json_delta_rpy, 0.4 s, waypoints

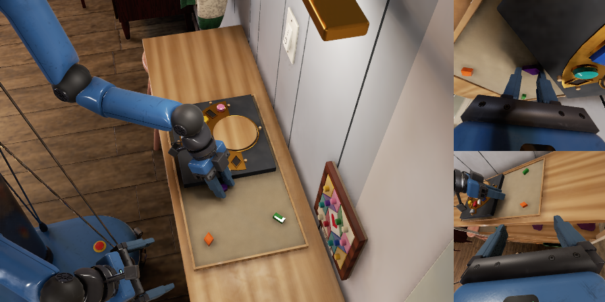R 497 -161 989, 49 66 -58, 64 -72 -28, 94. L 573 114 911, 42 -13 -90, 30 95 0, 32. Base. Camera 752 -556 1981, -15 58 -80, 97 25 0

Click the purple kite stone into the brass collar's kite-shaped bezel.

{"right": {"position": {"x": 0.0, "y": -0.1, "z": -0.1}}, "left": {"position": {"x": -0.4, "y": 0.1, "z": 4.2}, "grip": 0.00}, "base": {"forward": 0.1, "left": -0.1, "turn_left": 0.0}}
